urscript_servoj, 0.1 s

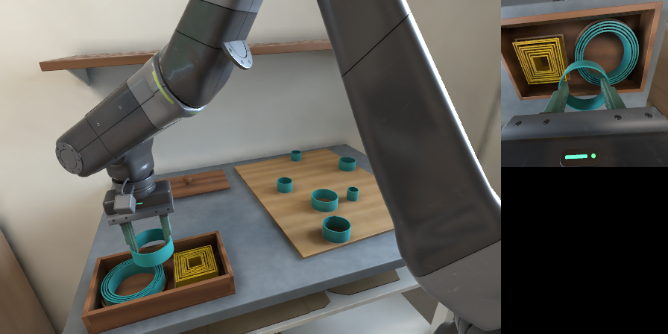R joints -53 40 78 0 62 52, 435 386 78, 0 -1 -100, -1 100 -1, 52. Torso joints 437. Base. Camera -43 304 437, 88 -23 -42, -28 -96 -5
servoj([-0.9230, 0.7053, 1.3634, -0.0049, 1.0770, 0.9120])
rq_move(133)
set_torso([0.437])
set_base([0.000, 0.000, 0.0000])

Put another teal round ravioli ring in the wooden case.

servoj([-0.9974, 0.7152, 1.3466, 0.0014, 1.0827, 0.9830])
rq_move(129)
